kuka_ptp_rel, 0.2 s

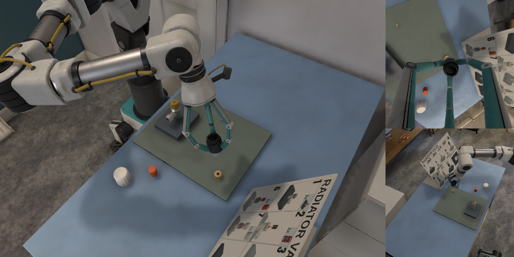R joints 100 65 -80 102 -101 90 -88, 602 -322 151, 33 -8 -94, 53 -81 25, 32, tips 0 -20 198, 21 12 199, -19 12 199. Torso joints 264. Base. Camera 817 -674 779, -37 46 -81, 82 57 -5

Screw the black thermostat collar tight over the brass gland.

PTP_REL {A1 1.62, A2 1.41, A3 1.02, A4 5.26, A5 2.26, A6 2.94, A7 -14.43}
GRIP(17.5)
